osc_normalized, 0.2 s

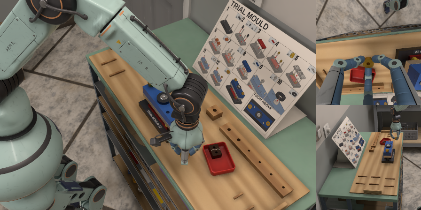R 190 -501 83, 0 -1 -100, 84 54 0, 21, tips 0 -18 146, 16 9 147, -17 9 147. Base. Camera -224 -749 848, 51 42 -75, 62 -79 -2

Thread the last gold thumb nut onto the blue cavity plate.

[0.145, 0.162, 0.163, 0.007, 0.007, 0.529, 0.91, 0.000, 0.000, 0.000, 0.000, 0.000, 0.000, 0.000, 0.000, 0.000, 0.000, 0.000, 0.000]
